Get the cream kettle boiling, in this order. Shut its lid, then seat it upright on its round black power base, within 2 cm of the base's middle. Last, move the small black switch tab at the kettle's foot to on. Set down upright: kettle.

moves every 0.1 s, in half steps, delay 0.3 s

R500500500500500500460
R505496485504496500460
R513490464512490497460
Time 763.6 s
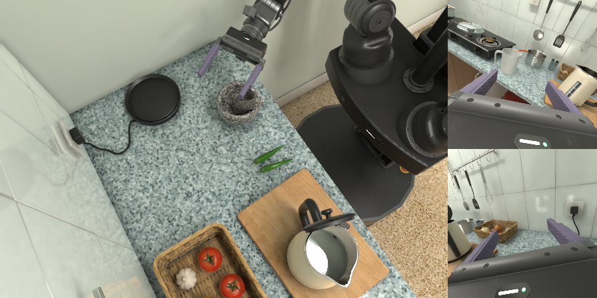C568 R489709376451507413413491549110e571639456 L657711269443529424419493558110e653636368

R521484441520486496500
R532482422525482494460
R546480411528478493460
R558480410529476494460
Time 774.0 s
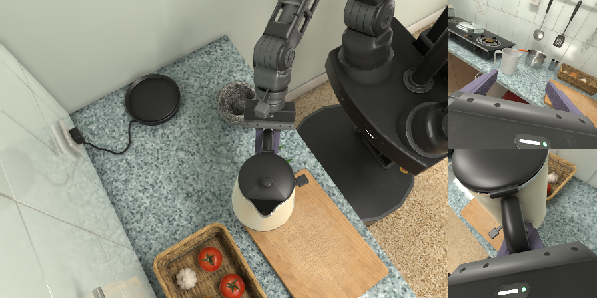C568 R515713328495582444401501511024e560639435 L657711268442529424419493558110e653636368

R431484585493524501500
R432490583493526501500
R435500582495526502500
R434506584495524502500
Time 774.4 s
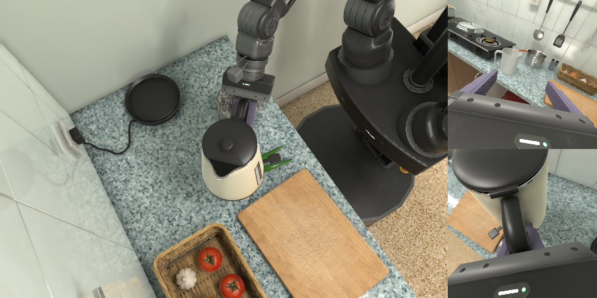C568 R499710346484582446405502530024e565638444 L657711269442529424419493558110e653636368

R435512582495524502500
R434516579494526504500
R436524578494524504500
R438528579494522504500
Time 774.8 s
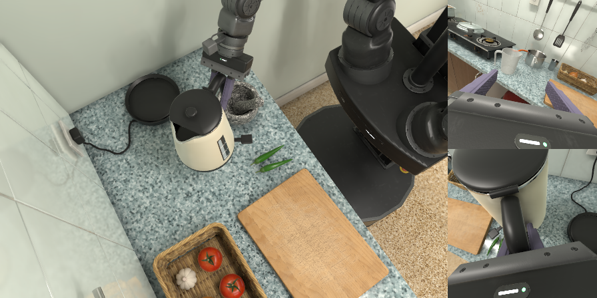C568 R484712364475583450412503548024e567638448 L657711269443529424419493558110e653636368

R438528579496524505500
R439528577496524505500
R442528576494522504500
R439528577494524504500
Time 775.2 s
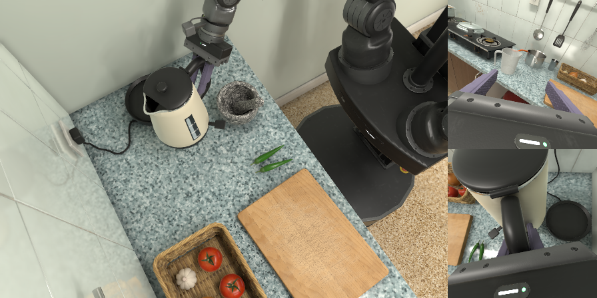C568 R470720382466583456423502564024e565639449 L657711269443529424419493558110e653636368

R443530575496522505500
R449530565497516505500
R461528550497508505500
R472520535497504507500
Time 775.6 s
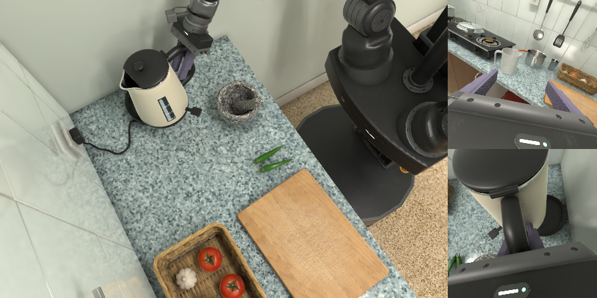C568 R456729399459583463436503577024e560641449 L657711269442529424419493558110e653636368

R486510520
Re502502510
R504488497
R504486497
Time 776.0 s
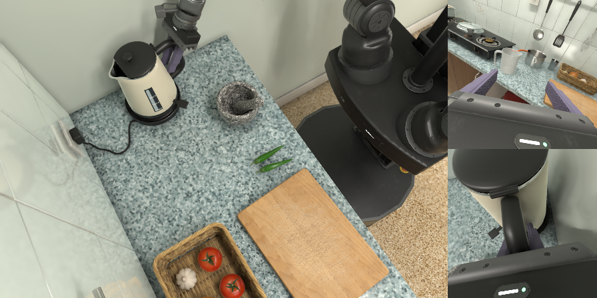C568 R447738410457583465441503581024e553645448 L656711269443529424419493558110e653636368

R504488497496500509500
hold
R504486497496500509500
hold
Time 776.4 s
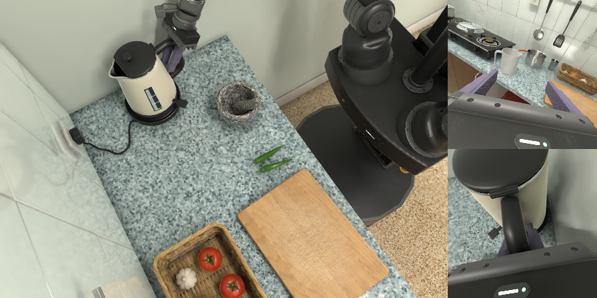C568 R447738410457583466441503581024e552645448 L657711269443529424419493558110e653636368

hold
R502504501
R499518502
R501524503
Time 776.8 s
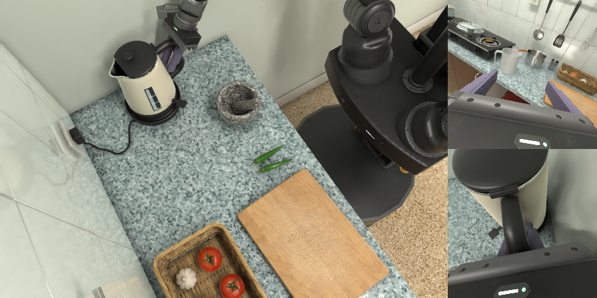C568 R447738410455583466441501581024e553645449 L656711269443529424419493558110e653636368

R501522498501500503520
R504510497
R507504499
hold
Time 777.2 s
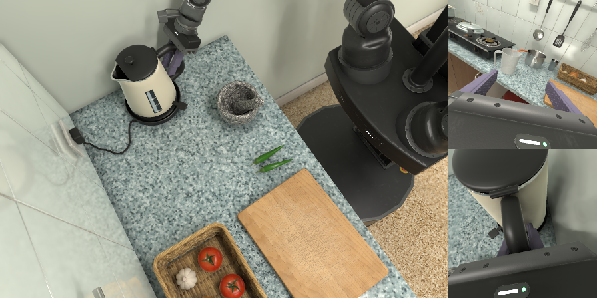C568 R446744411455583466441501581024e550646448 L656711269443529424419493558110e653636368

hold
hold
hold
hold
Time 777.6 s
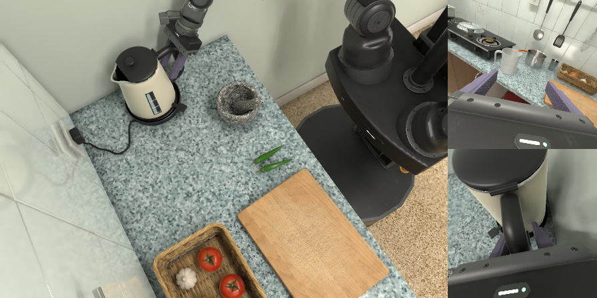C568 R447744411454582466441500581044e550646448 L657711269443529424419493558110e653636368

hold
hold
R501500498
hold
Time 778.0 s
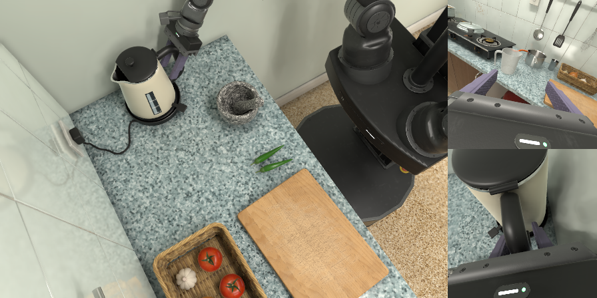C568 R447745411454582466441500581044e550647448 L657711269443529424419493558110e653636368

R503498499
hold
hold
R518496513
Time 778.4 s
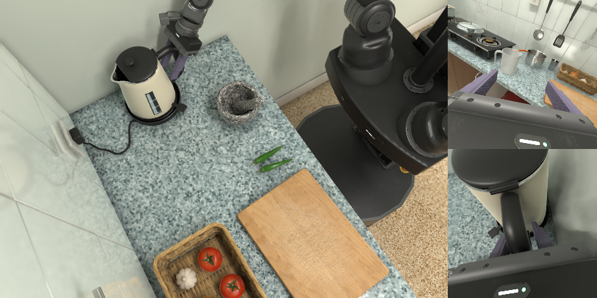C568 R447745410454582466441500581044e550647448 L657711269443529424419493558110e653636368

R539494530
R560490546
R574490549
R584492520501506498500
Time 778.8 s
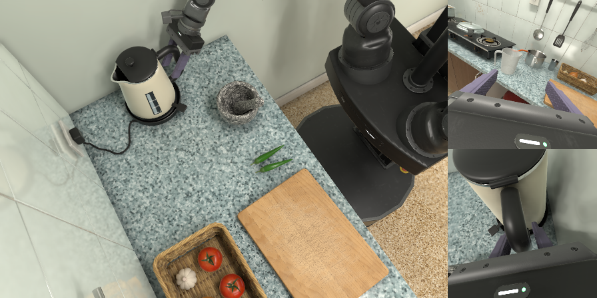C568 R449744412454582466441500581044e551646449 L657711269443529424419493558110e653636368

R581496488502512496460
R553500476501510498460
R522502482501504498460
R505502485499502497500
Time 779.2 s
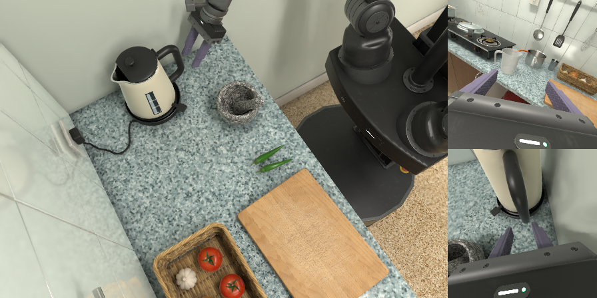C568 R466743419453582468443500582044e565640454 L657711269443529423419493558110e653636368

R502500486499502497461
R503500484500502500500
R503500484500504500500
R505500485
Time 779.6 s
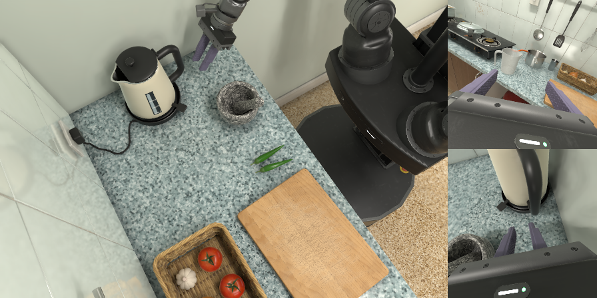C568 R471743415453583470447501585026e570639455 L657711269443529424419493558110e653636368

R505500485500502500500
R505500485502502501500
R505500485500504500500
R503500484
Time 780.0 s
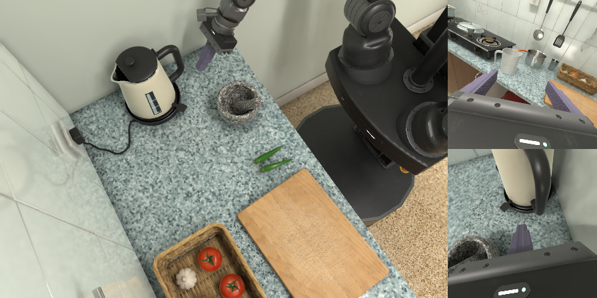C568 R472743411452583471449501586000e570639455 L657711269443529424419493558110e653636368

R502500486501502498500
R502504486501502498500
R501506483501504498500e494498484
R499504484e496496471
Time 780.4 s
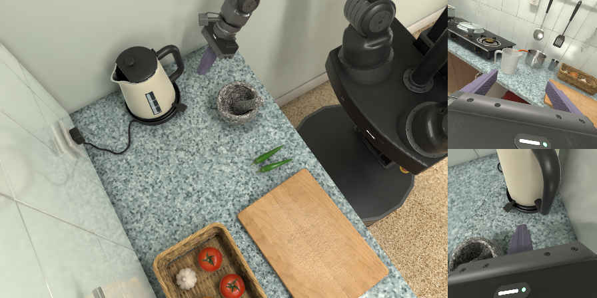C568 R472743408452583472450501587000e569639454 L657711269443529424419493558110e653636368

R496496485502504501500e502492463
R495494487501506503500e505494461
R492490485501506503500
R489488481501506503500
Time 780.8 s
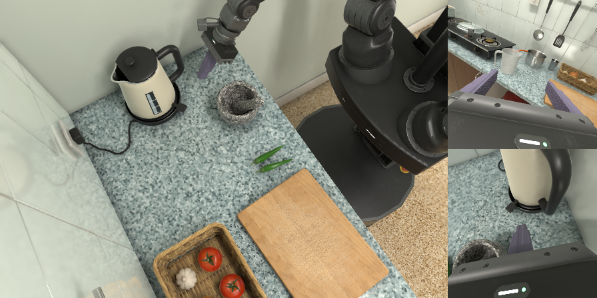C568 R472745405453584473452502588000e567638452 L657711269443529423419493558110e653636368

R492496483502504501500
R494502488502504501500
R495502487500504500500
R496500485
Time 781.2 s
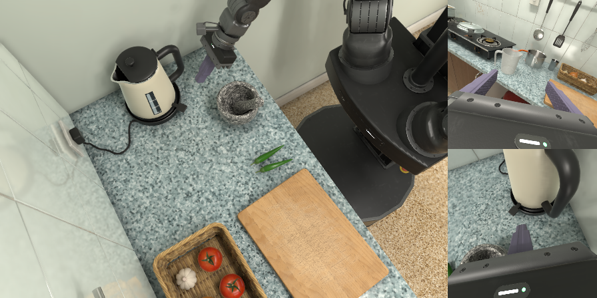C568 R471744402451584475455501589000e567637445 L657711269443529424419493558110e653636368

R496500485500502500500
R496502485500504500500
R479502475501508498500
R451506455503512499500e473512403
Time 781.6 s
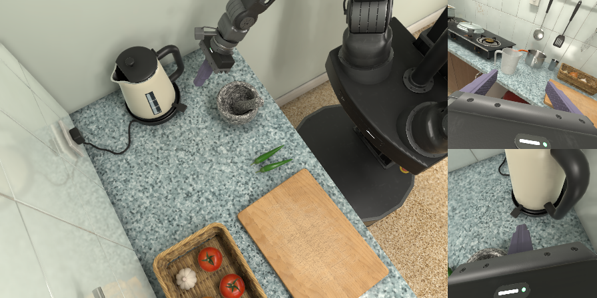C568 R470744399451584476457501590000e566637441 L657711269443529424419493558110e653636368

R438520449503514499500e462526385
R441538457501512498500e457536404
R458546476e458536438
R477544493500504500500
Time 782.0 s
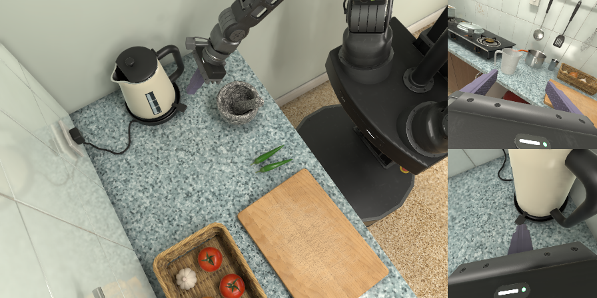C568 R462746391450584481464500593000e563638428 L657711269443529423419493558110e653636368

R490536502
R498532504499500502500e483512494
R501528503e486510496
R502526501e486508496
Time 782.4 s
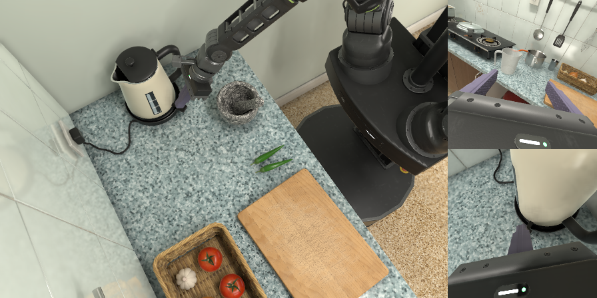C568 R455756387450585484469500595000e555645412 L657711269443529424419493558110e653636368

R502520501
R502514501
hold
hold
